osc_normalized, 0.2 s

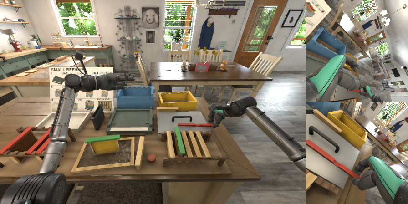R 591 -318 976, 0 0 -100, 100 2 0, 9, tips 15 33 124, 24 58 125, 7 57 125, -10 40 62, -21 39 56. L 623 98 1224, 1 -100 0, -95 -1 31, 29, tips 15 -25 124, 24 -69 125, 6 -69 125, -10 -40 66, -21 -39 60. Base. Head 0 30. Camera 108 0 1421, 85 0 -53, 0 -100 0

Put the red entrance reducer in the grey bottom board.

[0.001, 0.000, 0.009, 0.000, 0.000, 0.000, 1.00, 0.000, 0.000, 0.000, 0.000, 0.000, 0.000, 0.000, 0.000, 0.000, 0.001, -0.001, -0.016, -0.004, 0.001, -0.009, 0.000, 0.000, 0.000, 0.000, 0.000, 0.000, 0.39, 0.000, 0.000, 0.000, 0.000, 0.000, 0.000, 0.000, 0.000, 0.000, 0.000, 0.000, 0.000, 0.000, 0.000, 0.000, 0.000, 0.000, 0.000, 0.000, 0.000]
